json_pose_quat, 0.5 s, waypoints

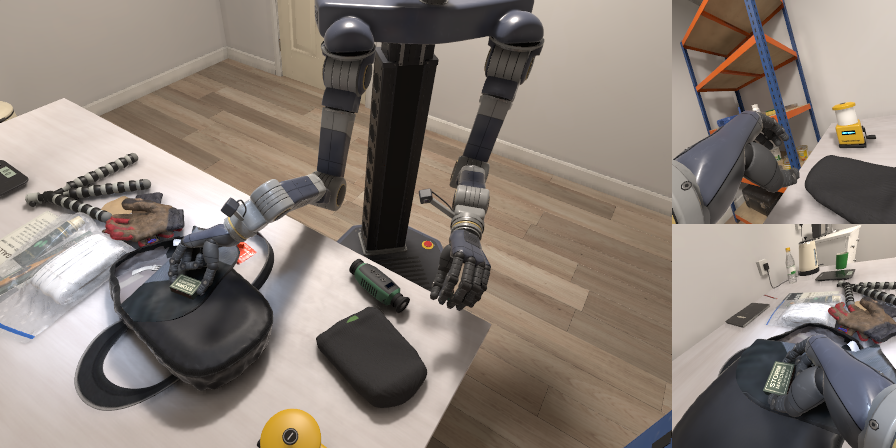R 497 -603 856, 64 -40 -66, -53 -85 0, 33, tips 15 14 125, 15 79 126, 6 45 63, -10 43 56, -22 42 51. L 634 -130 903, 58 -53 -62, -72 3 -69, 45, tips 15 -17 124, 21 -77 126, 4 -77 125, -13 -77 122, -28 -80 109. Camera 1083 -408 1547, -71 13 -69, 16 99 1
{"right": {"position": [0.497, -0.603, 0.856], "rotation": [0.112, 0.875, -0.250, 0.399], "gripper": 0.033, "thumb": [0.015, 0.014, 0.125], "index": [0.015, 0.079, 0.126], "middle": [0.006, 0.045, 0.063], "ring": [-0.010, 0.043, 0.056], "little": [-0.022, 0.042, 0.051]}, "left": {"position": [0.634, -0.130, 0.903], "rotation": [0.074, -0.549, 0.713, -0.430], "gripper": 0.045, "thumb": [0.015, -0.017, 0.124], "index": [0.021, -0.077, 0.126], "middle": [0.004, -0.077, 0.125], "ring": [-0.013, -0.077, 0.122], "little": [-0.028, -0.080, 0.109]}}

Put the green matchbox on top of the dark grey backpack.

{"right": {"gripper": 0.042, "thumb": [0.015, 0.006, 0.125], "index": [0.015, 0.087, 0.126], "middle": [0.006, 0.045, 0.065], "ring": [-0.010, 0.041, 0.057], "little": [-0.021, 0.041, 0.052]}, "left": {"position": [0.633, -0.130, 0.903], "gripper": 0.046, "thumb": [0.015, -0.016, 0.125]}}
